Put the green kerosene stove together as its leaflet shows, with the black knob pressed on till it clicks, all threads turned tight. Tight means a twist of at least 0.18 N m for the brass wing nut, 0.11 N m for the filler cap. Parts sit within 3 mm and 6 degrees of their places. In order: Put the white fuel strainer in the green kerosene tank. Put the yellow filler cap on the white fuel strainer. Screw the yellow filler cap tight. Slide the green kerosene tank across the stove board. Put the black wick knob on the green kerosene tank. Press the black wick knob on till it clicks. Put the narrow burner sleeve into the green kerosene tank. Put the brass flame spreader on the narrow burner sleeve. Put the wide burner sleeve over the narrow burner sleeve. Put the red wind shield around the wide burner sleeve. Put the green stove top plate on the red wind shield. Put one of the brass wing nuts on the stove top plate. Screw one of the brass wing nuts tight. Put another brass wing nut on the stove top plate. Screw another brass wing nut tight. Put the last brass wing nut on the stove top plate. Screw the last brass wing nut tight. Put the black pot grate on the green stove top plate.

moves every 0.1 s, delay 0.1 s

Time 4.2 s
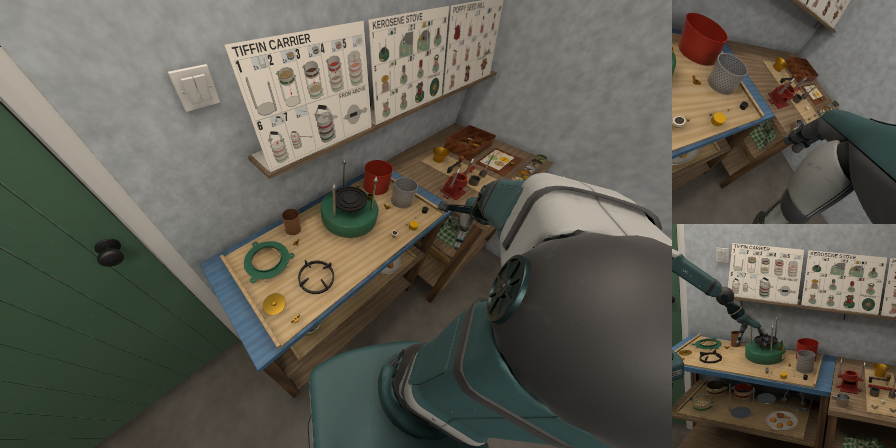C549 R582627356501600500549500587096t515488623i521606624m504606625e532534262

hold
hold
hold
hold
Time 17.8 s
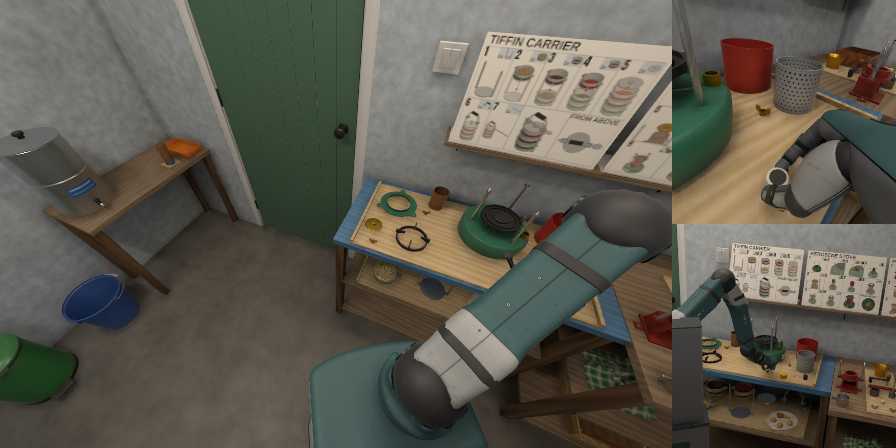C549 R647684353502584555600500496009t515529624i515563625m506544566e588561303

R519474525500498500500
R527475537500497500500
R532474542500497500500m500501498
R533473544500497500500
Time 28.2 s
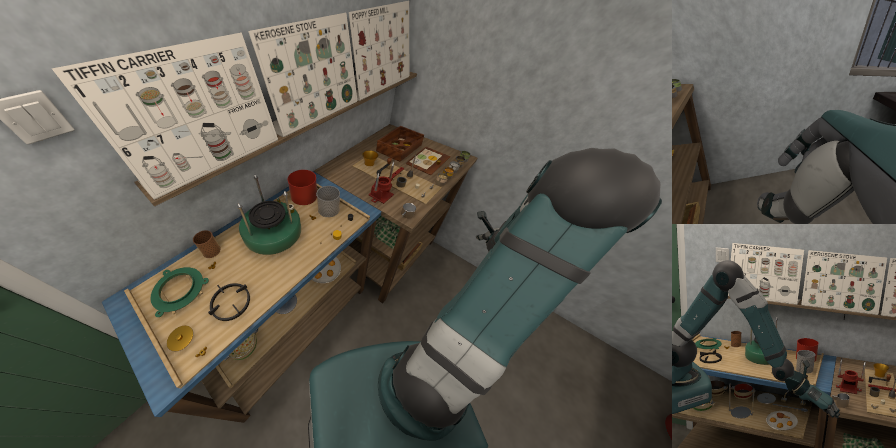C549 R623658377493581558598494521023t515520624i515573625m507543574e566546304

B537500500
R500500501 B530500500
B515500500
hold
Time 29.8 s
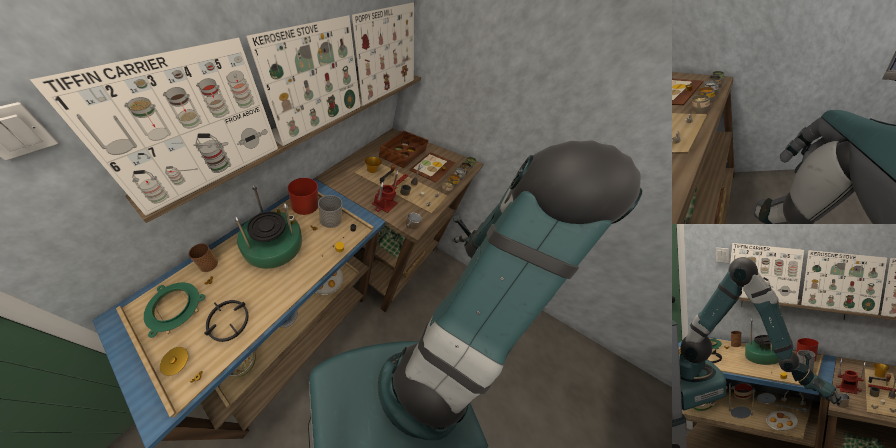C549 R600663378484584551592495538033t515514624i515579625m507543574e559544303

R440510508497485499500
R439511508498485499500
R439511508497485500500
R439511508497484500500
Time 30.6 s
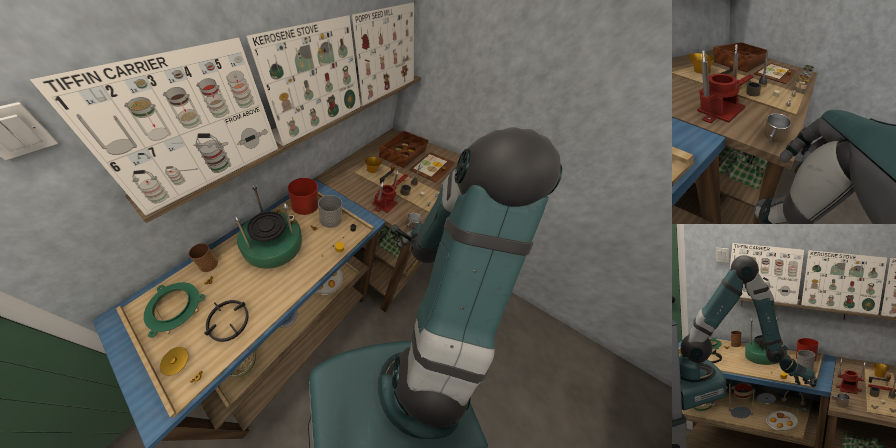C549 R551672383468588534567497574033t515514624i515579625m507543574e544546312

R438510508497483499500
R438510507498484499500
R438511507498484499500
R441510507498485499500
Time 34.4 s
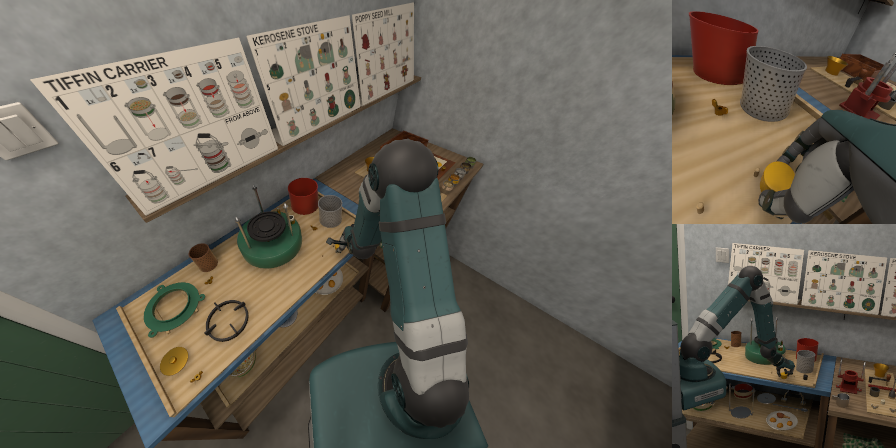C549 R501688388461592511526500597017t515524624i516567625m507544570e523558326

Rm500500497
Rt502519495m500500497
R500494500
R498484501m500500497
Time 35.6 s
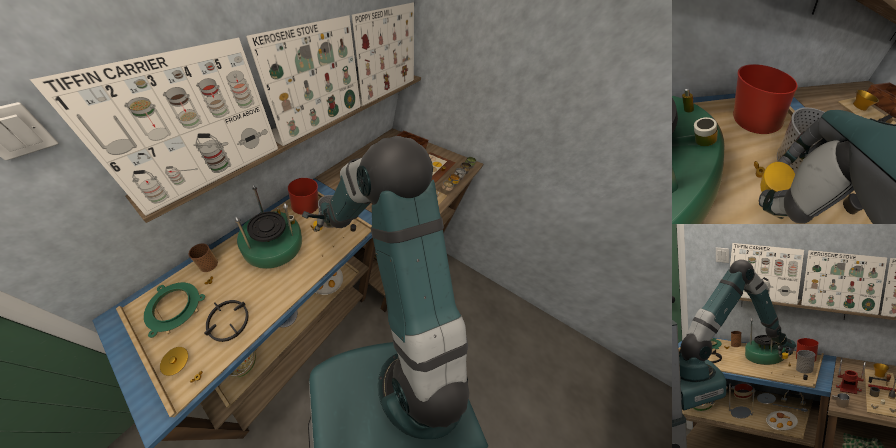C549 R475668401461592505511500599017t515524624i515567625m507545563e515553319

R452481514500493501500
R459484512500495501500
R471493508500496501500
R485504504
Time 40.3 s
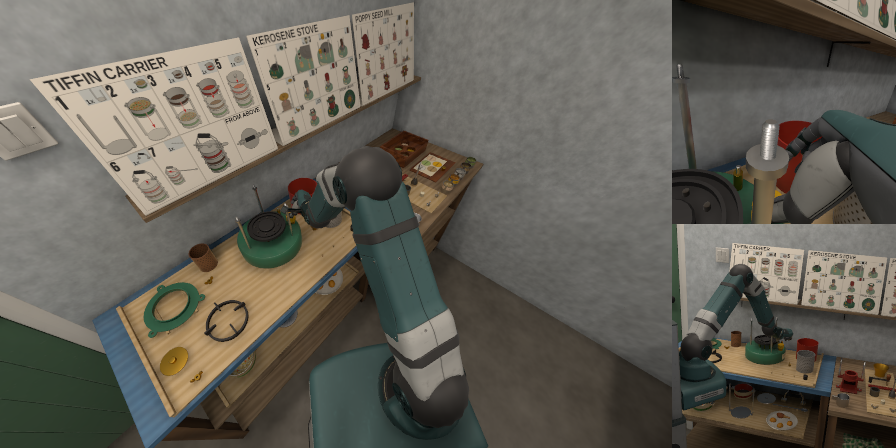C549 R455661411440576526514477596030t515516624i515578625m506543574e509559323

R501505501503501503500
R500505501
hold
hold
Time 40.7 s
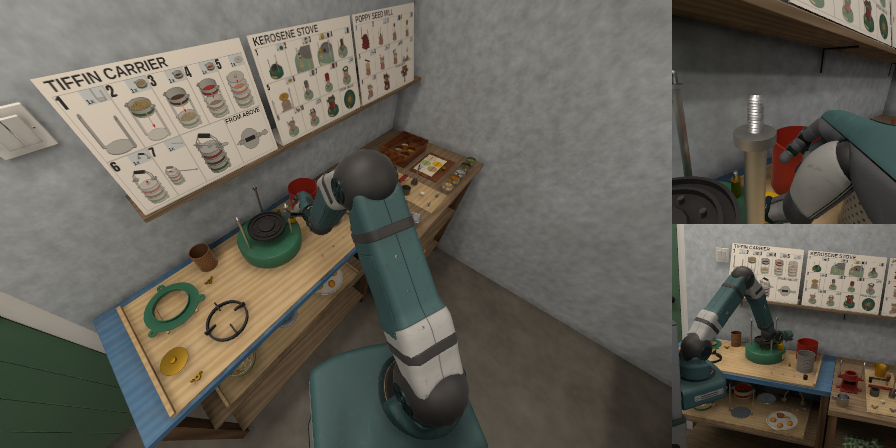C549 R455662412437572530516474595029t516516624i515578625m506543574e508561324

hold
Rt498499500
R500503501
R497503502
R494503503500499500500t498498500
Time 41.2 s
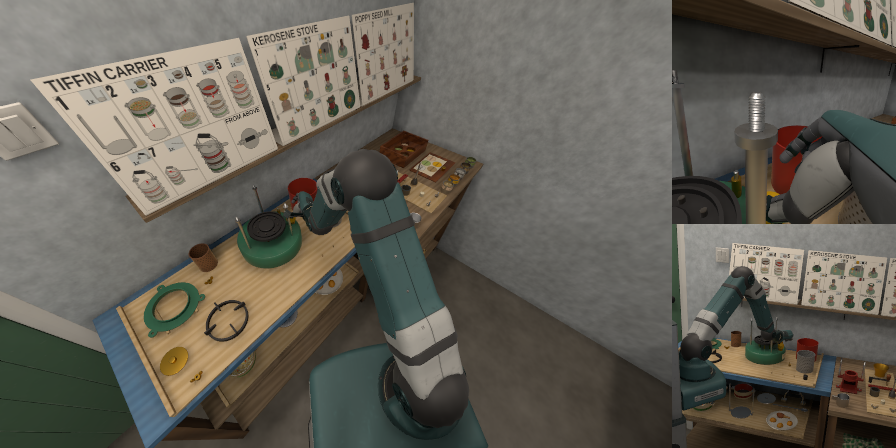C549 R455662412437572530516474595029t516517624i515578625m506543574e508561324

R493503505
R494503506t497497500
R495503508
R497503509t497497501
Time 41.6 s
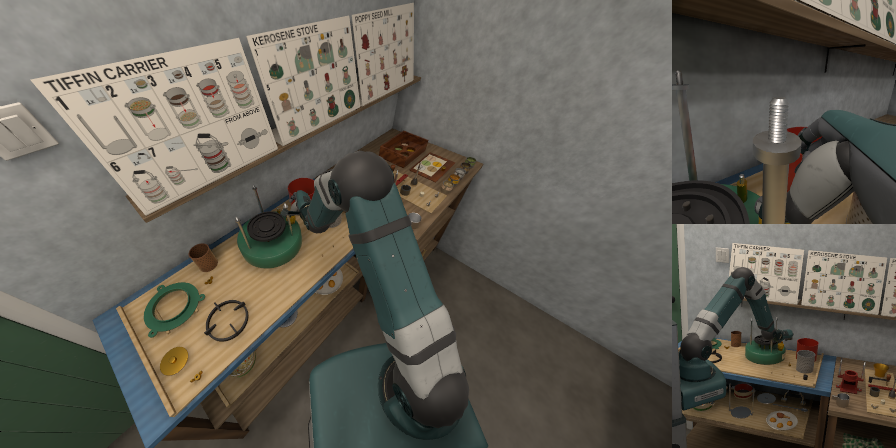C549 R452662414437572529516475595029t516516624i515578625m506543574e507562325

R500503509
R502504509501501500500
R505503508
R508502507500501500500
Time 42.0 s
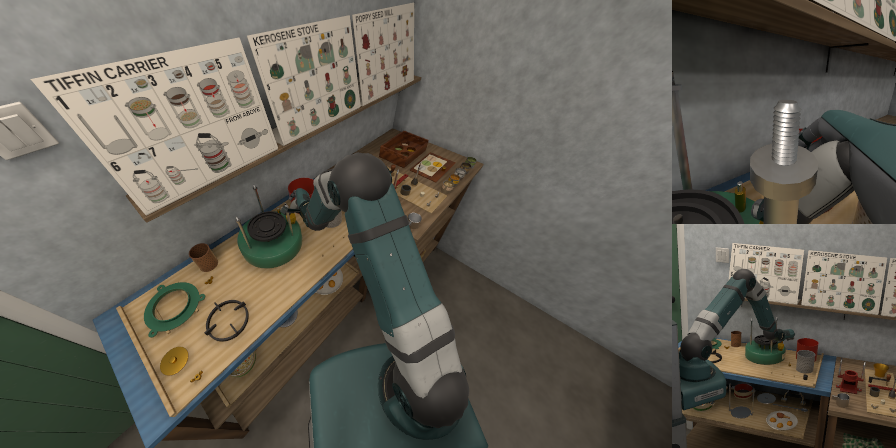C549 R453662417437571531517474595033t518513625i515578625m506543574e507564327

R509501505500501499500t494502499
R510501502500501499500
R510502500500501499500t493501499
R509502498500501500500
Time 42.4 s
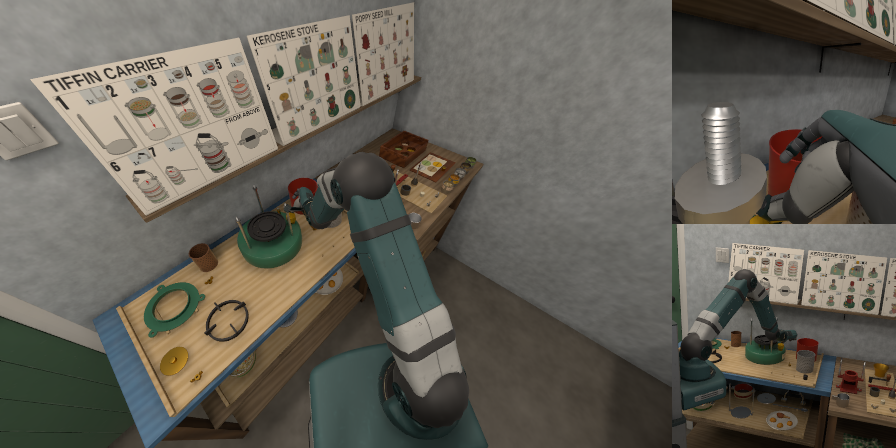C549 R456662418438572532519474595028t516517624i515578625m506543574e508563327

R508502496
R507502494t494497500
R505502492500500499500t495496500
R503502491t496494500
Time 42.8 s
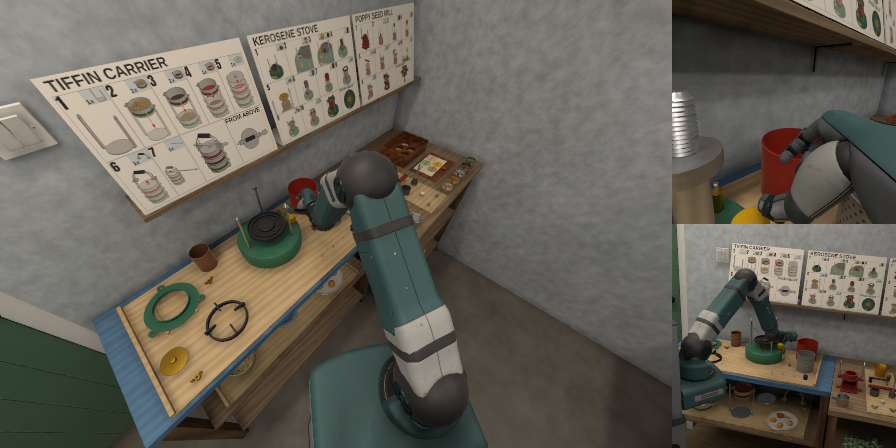C549 R459662416438571533520474594025t513520624i515578625m506543574e509562326

R500502491t498493500
R497502491499499500500t499490500
R495502491t500488501
R493502492500498499500t502486501
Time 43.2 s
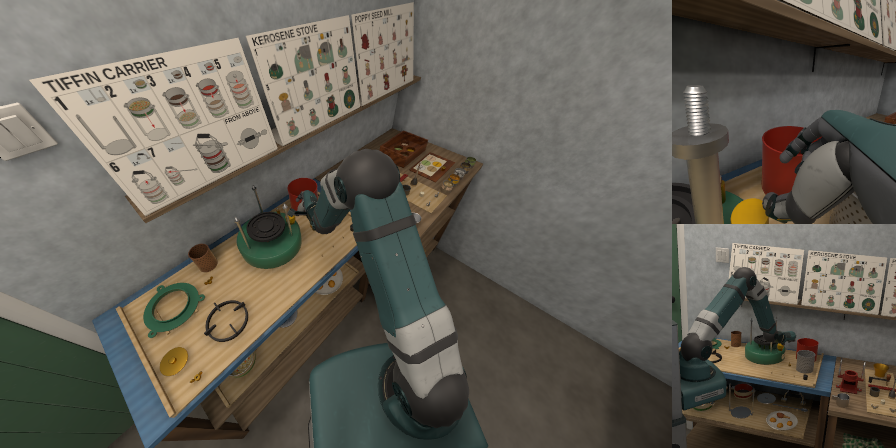C549 R458662413438571532519474595024t511521623i515578625m506543574e509561325

R492502495500498499500t502487501
R491503497t503487501
R490503499500498500500t503487501
R490503501
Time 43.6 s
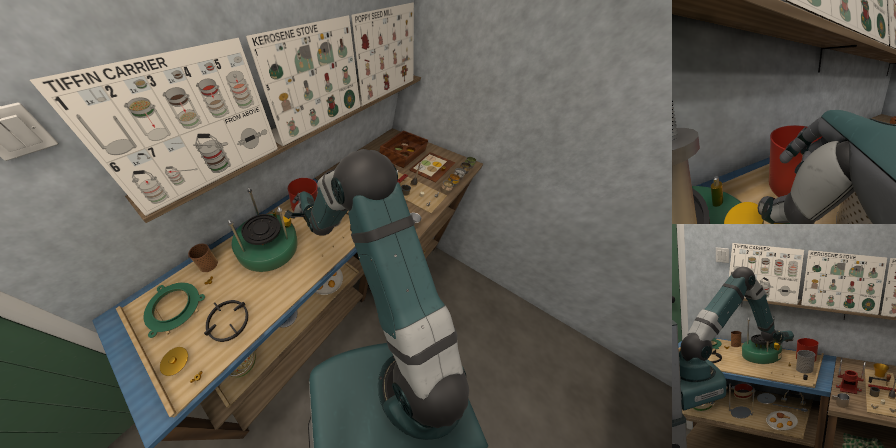C549 R455662412437572531516474595029t514516624i515578625m506543574e508561325

R491503503t502489501
R493503505
R495503507t500493501
R497503508
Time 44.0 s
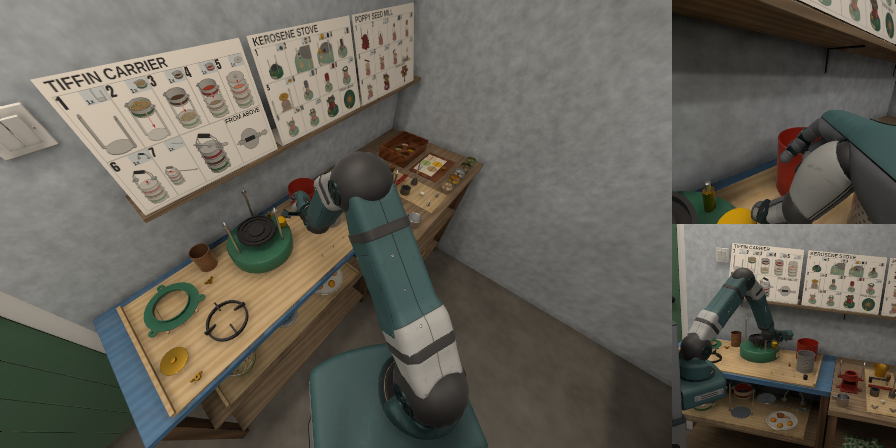C549 R452662414437571530516474595036t517510625i515578625m506543574e507563325

R500503508t498498500
R502503509500501500500t498499500
R505502508t498502500
R507500507500501500500t499506499
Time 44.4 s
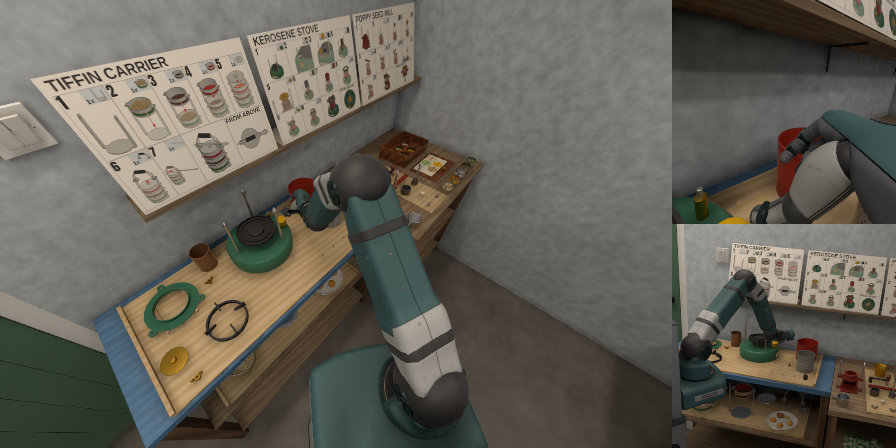C549 R453663417437572530517474595037t515509625i515578625m506543574e507564327

R508499505500501500500t500507499
R508500503500501500500
R506500501500501500500
hold
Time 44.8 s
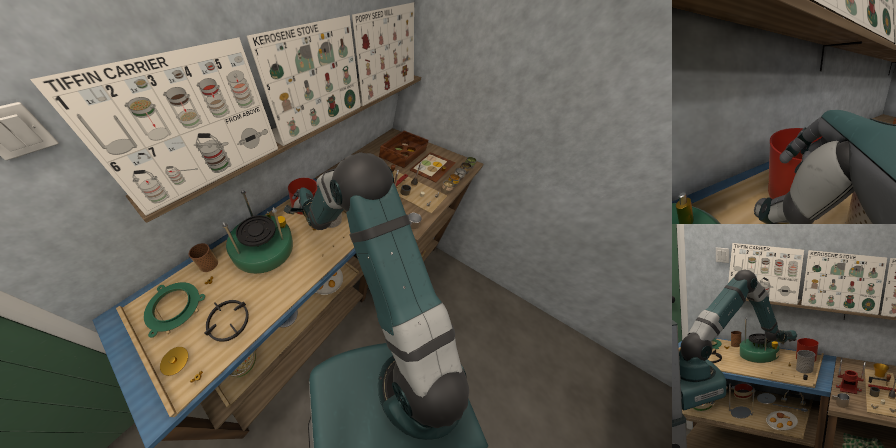C549 R456663418438572532518474595030t515515624i515578625m506543574e508564327

hold
hold
R499494500
R497488498500499500500
R491491495500498500500
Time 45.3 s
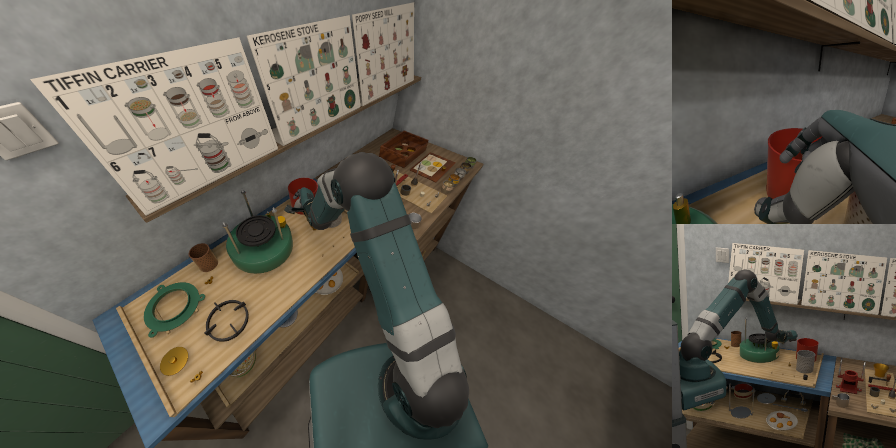C549 R455661418438572532518474595030t515515624i515578625m506543574e508563326

R484497492500497500500
R481502491500496500500
R482502491500497500500
R488504494500498500500
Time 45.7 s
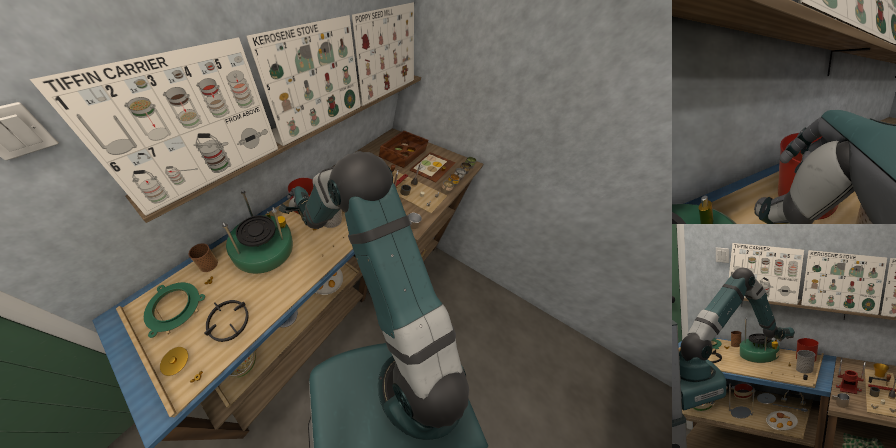C549 R449660415437572529514474596030t515515624i515578625m506543574e506563325

R494506497500499500500
R498505499
hold
hold
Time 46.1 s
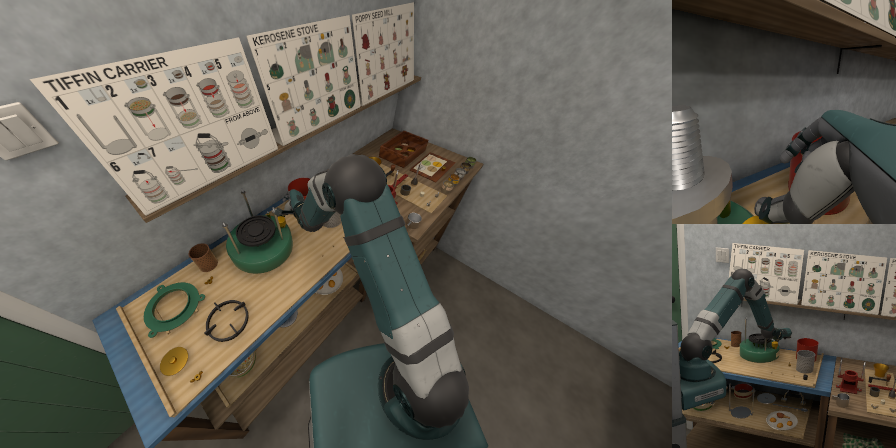C549 R447662414436572528513474596030t515516624i515578625m506543574e505564325

R500501500
R500502500
hold
R500502500
Rt499499501
Rt498498501
hold
R500503500t498497500
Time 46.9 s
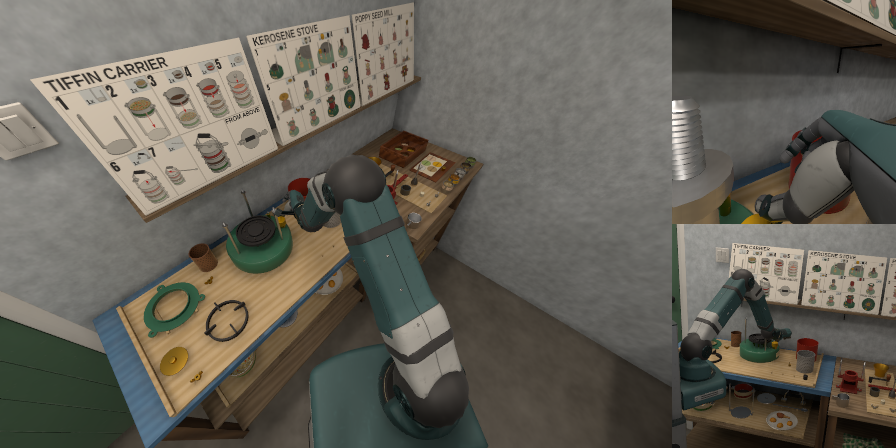C549 R447662414436572528513474596028t516518625i515578625m506543574e505564325

R501504500t498496500
R504504499
R507504498t497495500
R508503496500501500500t495494500
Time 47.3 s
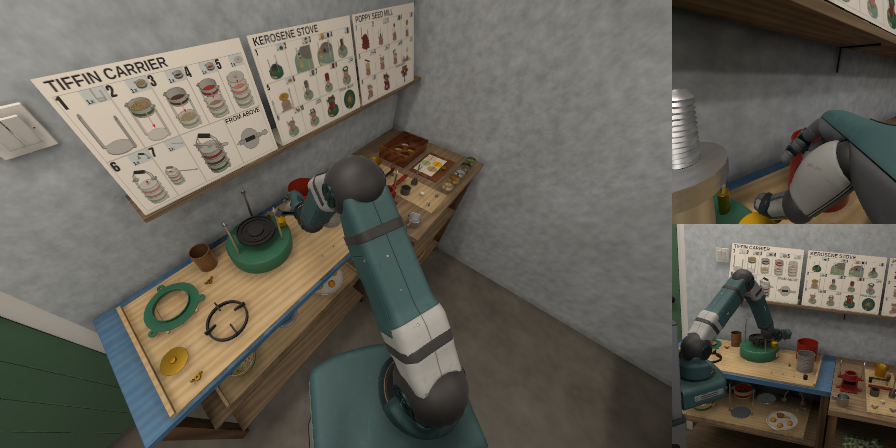C549 R448663413436572528513474596026t518519624i515578625m506543574e505564325

R507502494t494493500
R505502492t494491500
R503503491
R501503491500499499500t496488500
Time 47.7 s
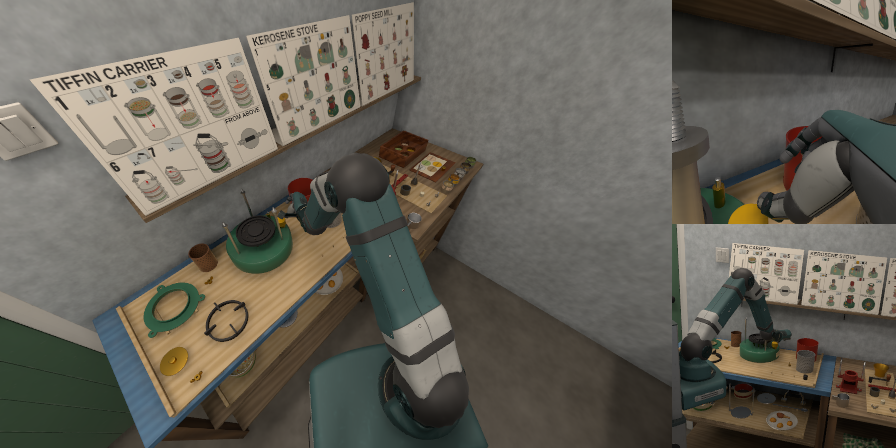C549 R450663411436571529514474596024t515521624i515578625m506543574e506562324

R498503491t496487500
R496503492500499499500t496486500
R494504492500498500500t496487501
R492504494t496487501
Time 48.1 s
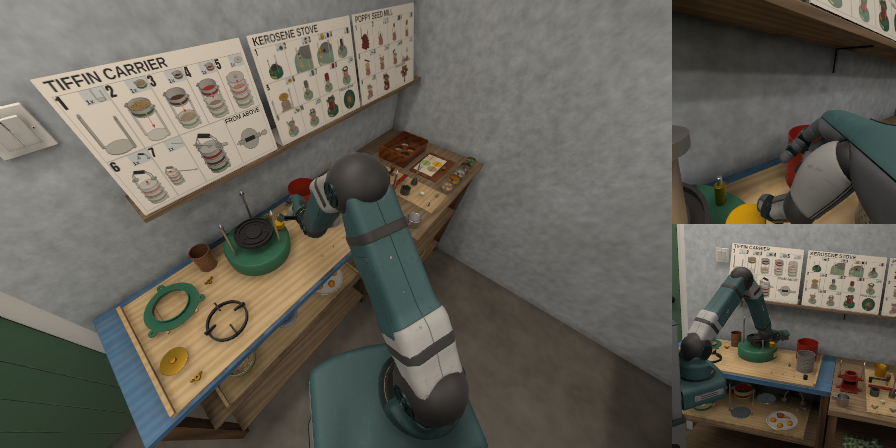C549 R449663408436571528512474596027t515519623i515578625m506543574e505561323

R491504497t497486501
R491505500499498499500
R491505501t498485500
R492505503
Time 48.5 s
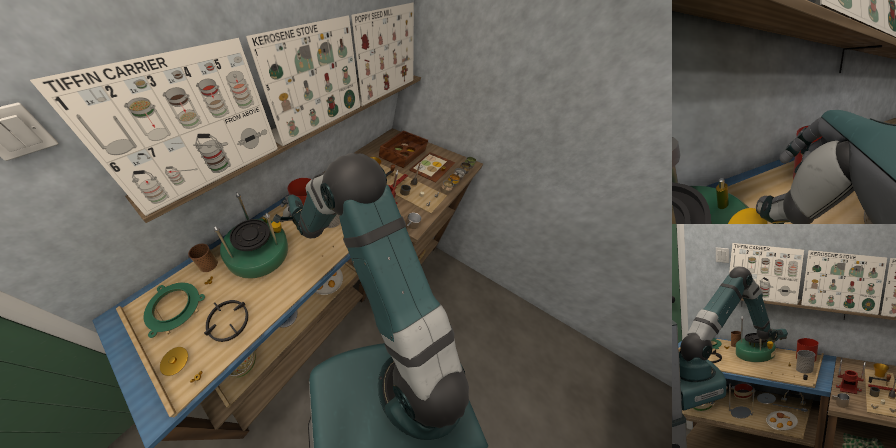C549 R445662407435572526510474596028t514517624i515578625m506543574e504562323

R493505505
R495506507t499486500
R498505507
R501505508501501500500t497488500
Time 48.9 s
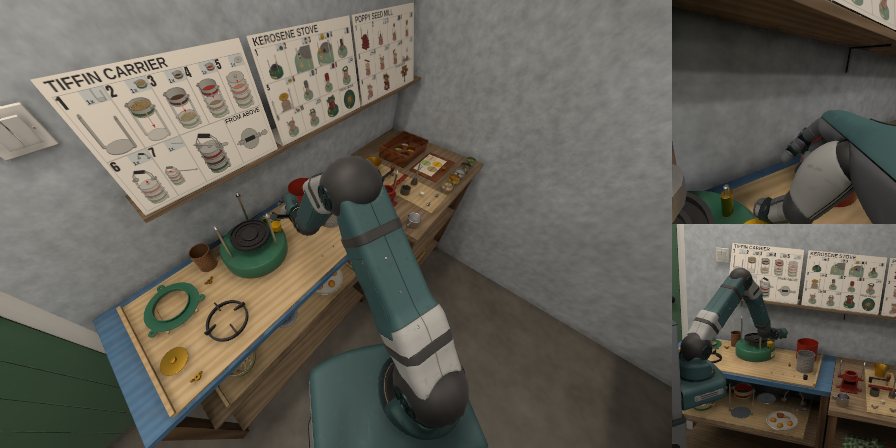C549 R443663410435572525510475596033t517512625i515578625m506543574e503563324

R503505508t496491500
R505504508t495494500
R508502507500501500500t496497499
R510501505500502500500t496501499
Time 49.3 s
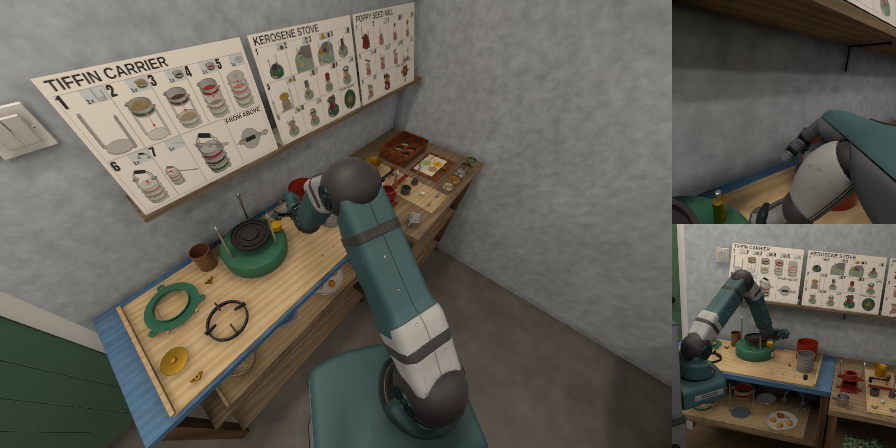C549 R444664413436572527511474596040t513505625i515578625m506543574e504565325

R509500503t500507500
R509500501501501500500t502509500
R509499498t503508500
R508499496500501500500
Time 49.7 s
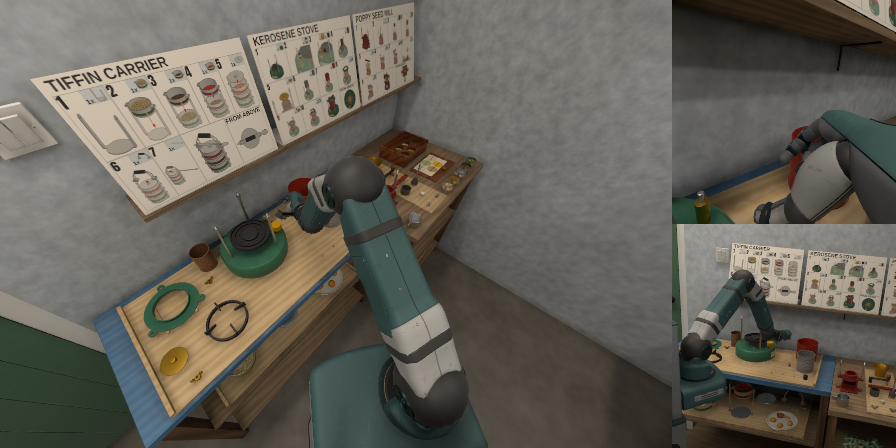C549 R448664413436572528513474596032t514513624i515578625m506543574e505564326

R506500495
R504501494
R503500493
R501500492
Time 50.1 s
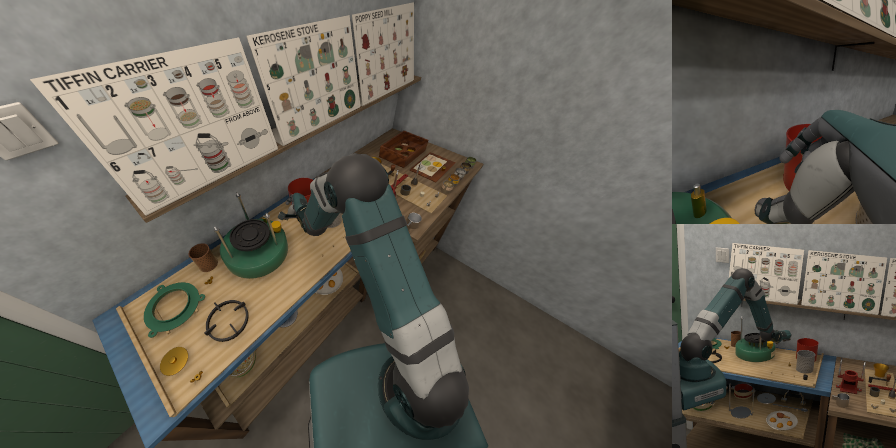C549 R450664411437572528513474596030t515515624i515578625m506543574e506563325

R498500492500499500500
R495500493
R494500493500498500500
R493500495
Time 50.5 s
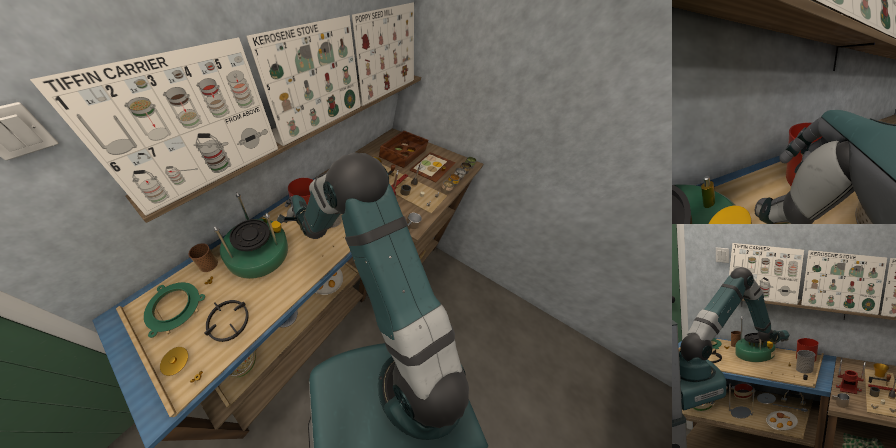C549 R449664408436572527512474596030t515515624i515578625m506543574e505562324

R492500497500498500500
R490501500
R490501502t503498500
R492501504t504498501
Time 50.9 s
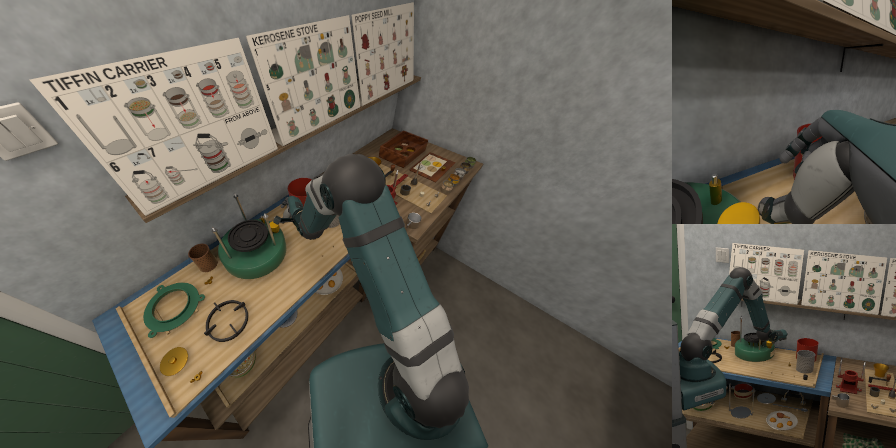C549 R445664407436572526510474596028t513517624i515578625m506543574e504563324

R494500506500500500500t504497501
R496500507t504498501
R498500508
R500500508
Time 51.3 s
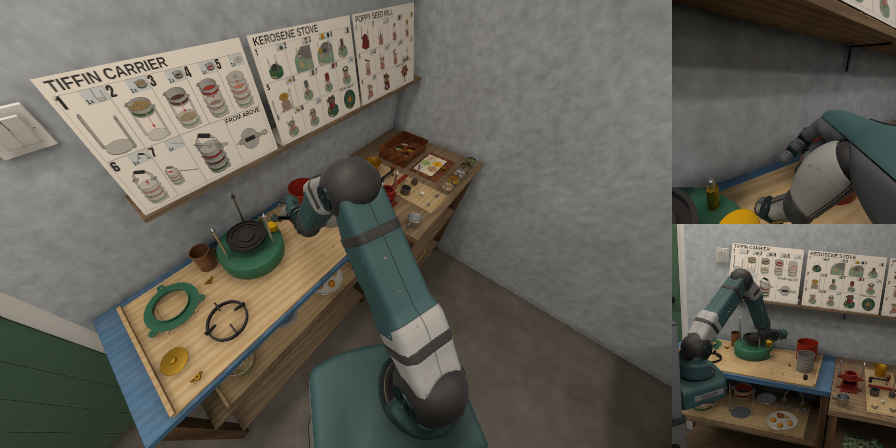C549 R443664410436572526509474596031t517515625i515578625m506543574e503564325

R503500508500501500500t499500499
R505500508
R506500506500501500500
R504500504500501500500t499501500
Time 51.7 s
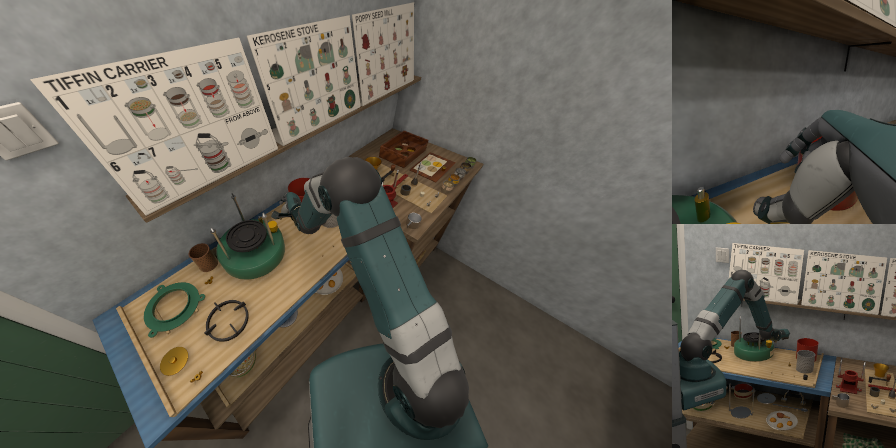C549 R444664413436572527511474596030t516515624i515578625m506543574e503565326

hold
R501500500
hold
R501498500
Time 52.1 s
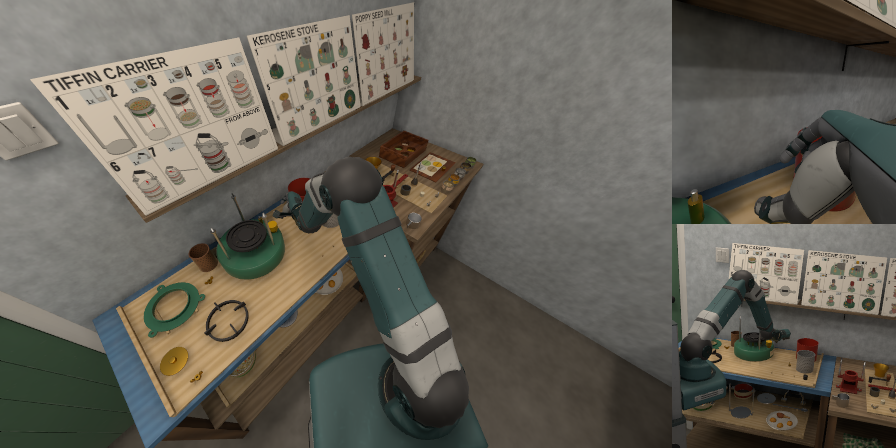C549 R445664413436572527511474596030t516516624i515578625m506543574e504565326

R500493500
R499488499
R494490494500499501500
R488495489500497501500
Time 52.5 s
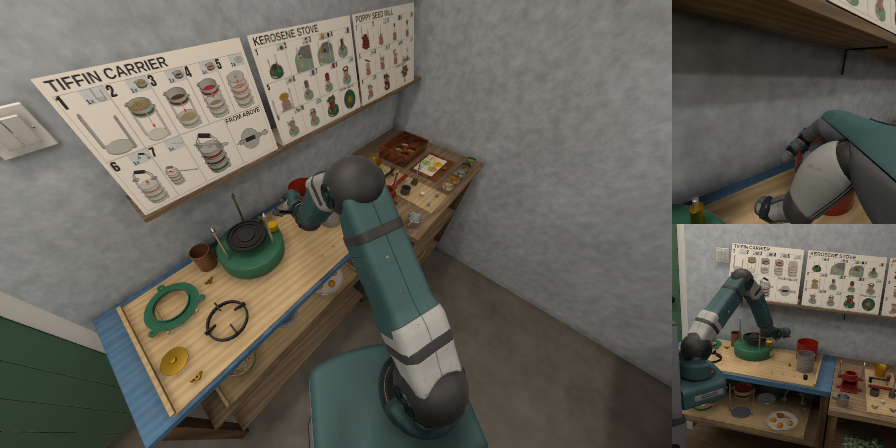C549 R444660412436572527511474596029t516516624i515578625m506543574e504563324

R484499487500497500500
R485500488500497500500
R490503492500498500500
R495506496
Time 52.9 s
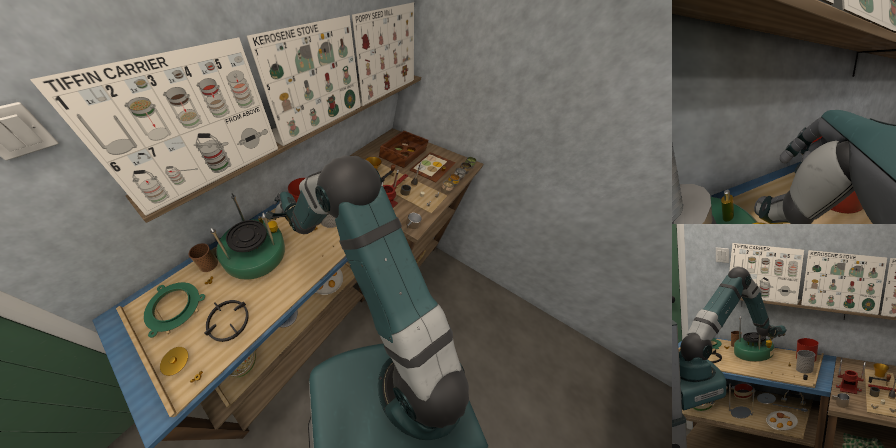C549 R439661408434572524507474596029t516516624i515578625m506543574e502562323

hold
hold
hold
R500501499
R500503500
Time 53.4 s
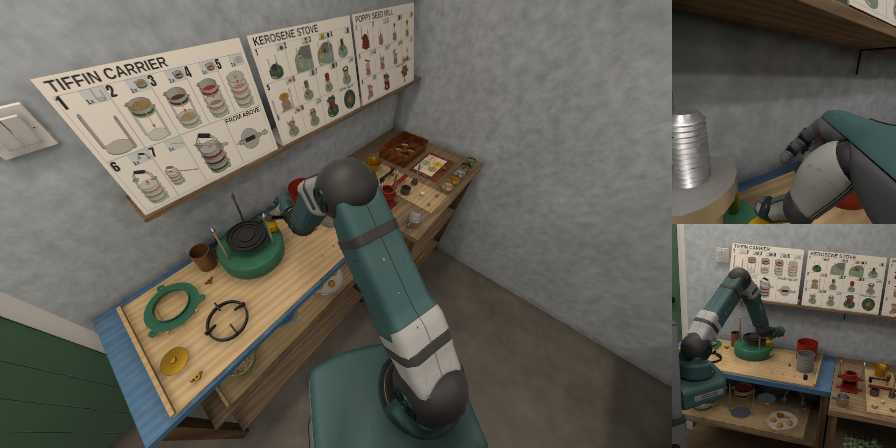C549 R438662407434572524507474596029t516516624i515578625m506543574e501563323

hold
R500501500t499499500
hold
Rt498498500
R500501500
R500502500
R500504500t497497500
R503504501
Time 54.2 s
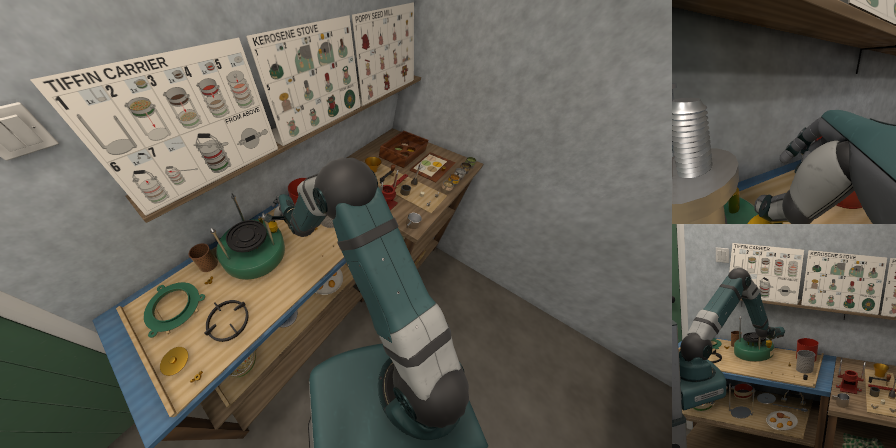C549 R438662407434572524507474596028t516518624i515578625m506543574e501564323

R507503502
R509503501500501500500t495495501
R510502498500501500500t494495501
R509502496
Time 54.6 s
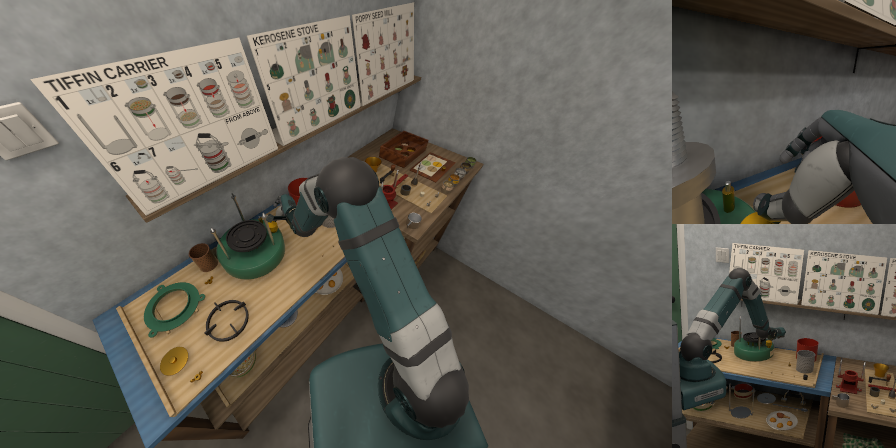C549 R440663407434571524508474596027t518518624i515578625m506543574e502563323

R508502494t493493500
R505503492t493491500
R503503491
R501503491t494488500
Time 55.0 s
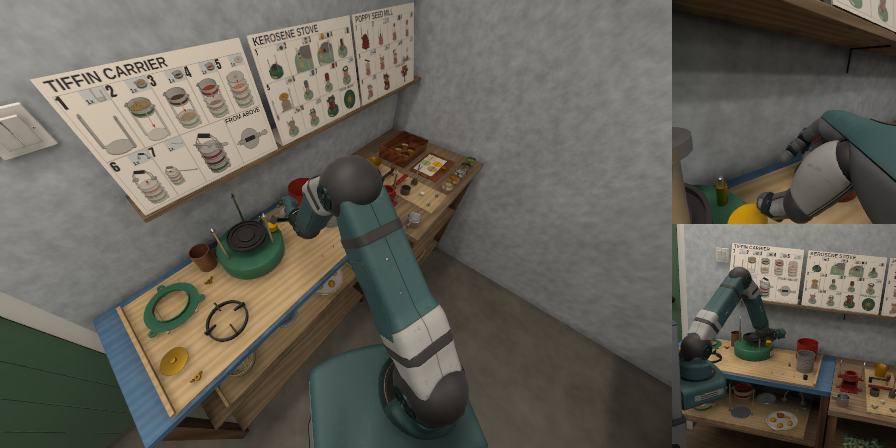C549 R443663405435571525509474596024t515522624i515578625m506543574e503562322

R498503491500499499500t496486500
R495504491500498499500t498484500
R493505493t500482501
R492505495500498500500t500483501
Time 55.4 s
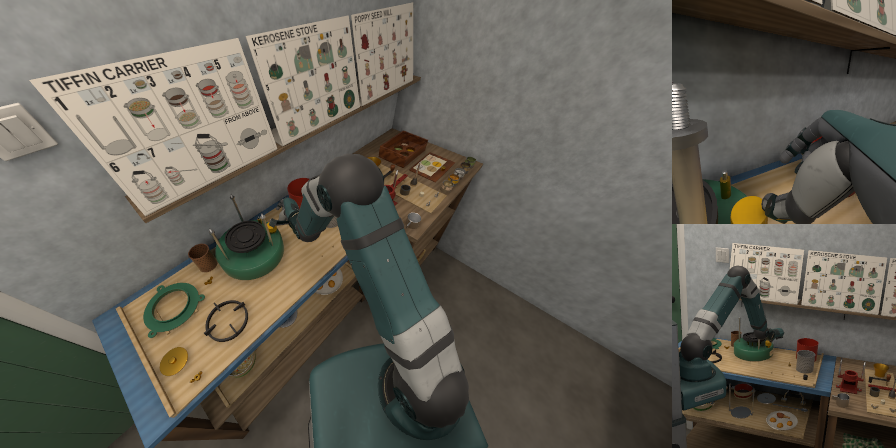C549 R442662402434572524507474596025t512521623i515578625m506543574e502561321

R491505497t500483501
R490505499t500483500
R491505501500499500500t500484500
R492505504
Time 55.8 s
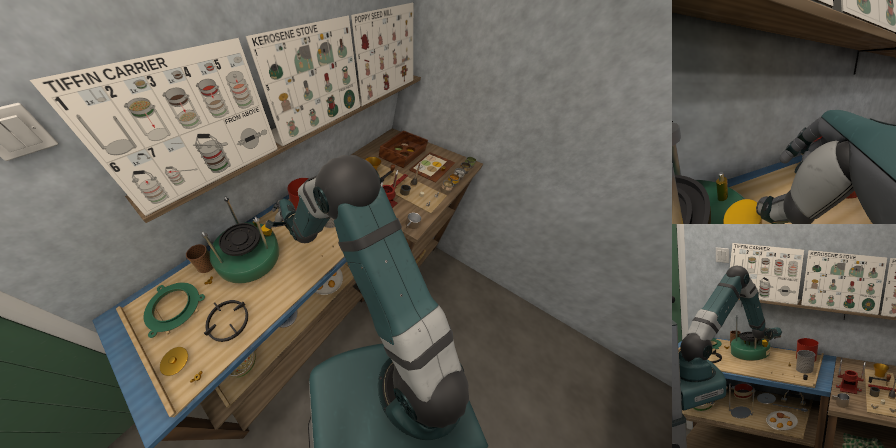C549 R438662401434571523505474596031t515515624i515578625m506543574e501561321

R493505506
R495505508
R498505509t498493500
R501506510500501499500t497496500
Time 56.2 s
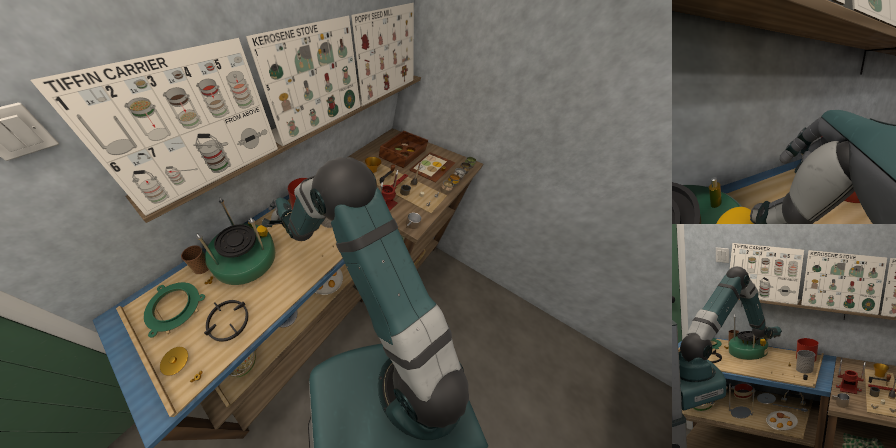C549 R436662403434571522505474597037t516508624i515578625m506543574e500563322

R503506510t497498500
R506504510501501500500t496500500
R508502508501502500500t497502500
R510499506t501507500
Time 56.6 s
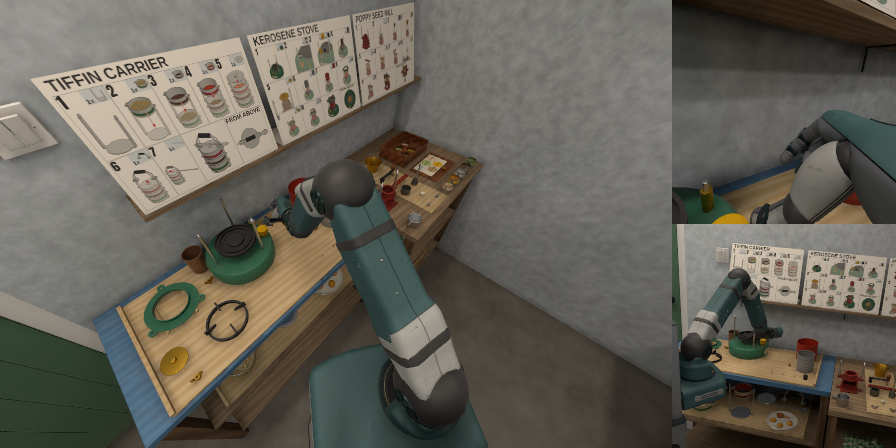C549 R437664406434572523506474596039t513507624i515578625m506543574e501564323

R509499503500502500500t502508500
R509500501
R509500499
R508500496501501500500
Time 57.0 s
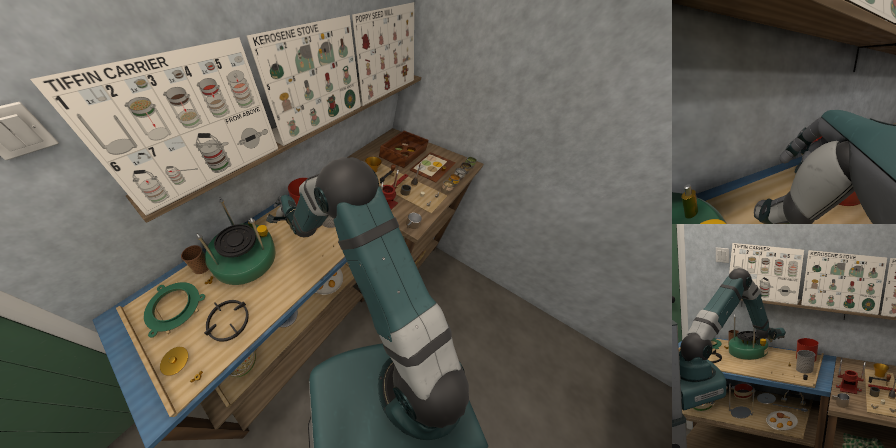C549 R441664407435572524508474596031t515515624i515578625m506543574e502563323

R507500495
R505500493500500500500
R503500492
R500500492
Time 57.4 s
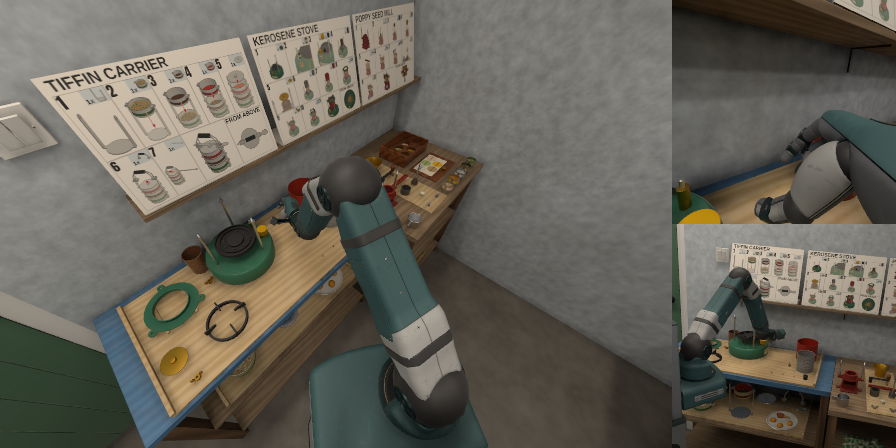C549 R443663405435572525508474596030t515515624i515578625m506543574e503562322

R498501492500499500500
R495500493500499500500
R494500494500499500500
R493500496500498500500
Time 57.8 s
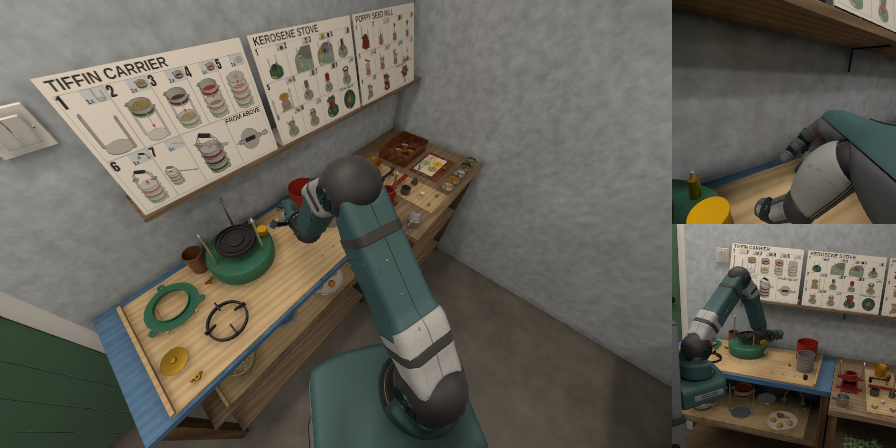C549 R442663402434572524507474596030t515515624i515578625m506543574e502561321

R492500497
R491500499
R491500501500499500500
R492500504
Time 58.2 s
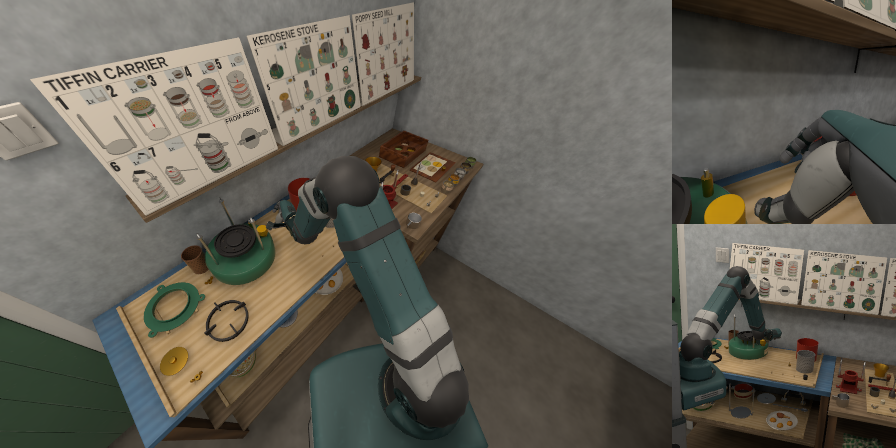C549 R439664401434572523505474596030t515515624i515578625m506543574e501562321

R494500506
R496500507
R498500508
R500500508
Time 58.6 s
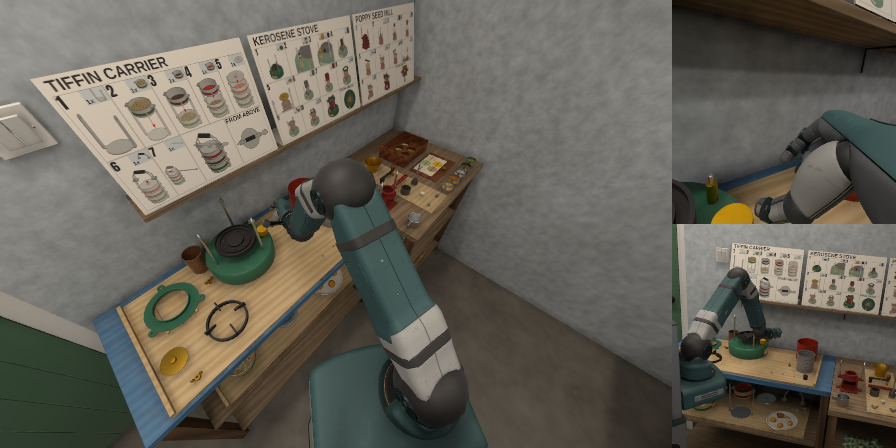C549 R436664403434572522504474596030t515515624i515578625m506543574e500564322

R502500507500501500500
R502500504
R501500502
hold
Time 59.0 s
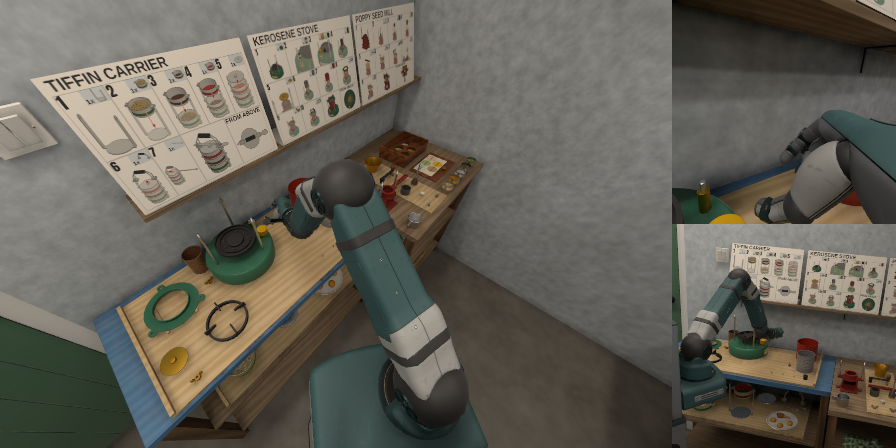C549 R437664406434572523505474596030t515515624i515578625m506543574e500564323

hold
R499495499500499497500t500502500i500497500
R498491497500497494500t501508499i501492499m500500498
R496492495500495490500t500503500i500497500m500501500
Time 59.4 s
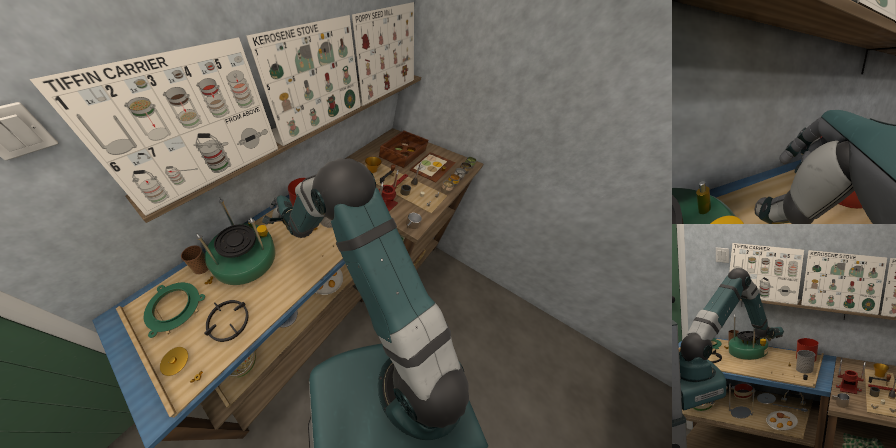C549 R436662405437574522502474596027t515517624i515575625m506543574e501563322

R495496493500493487500t500499500i500502500m500500501
R494499492500491485500
R494499492500490485500
R494500492500490485500
